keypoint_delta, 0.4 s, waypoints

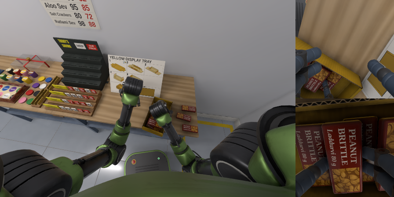R 77 731 315, -1 100 1, -34 0 -94, 40, tips 0 -28 145, 12 29 146, -12 29 147. L -75 602 367, 0 100 0, -17 0 99, 64, tips 0 41 145, 12 -40 147, -12 -40 146. Base. Camera 769, 0 85 53, 100 0 0

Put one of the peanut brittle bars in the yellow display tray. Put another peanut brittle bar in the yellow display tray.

R493501478494501486505501515t500512497i500490498m500489498 L500500500499500504501500495t500500500i500499500m500499500 B500500500
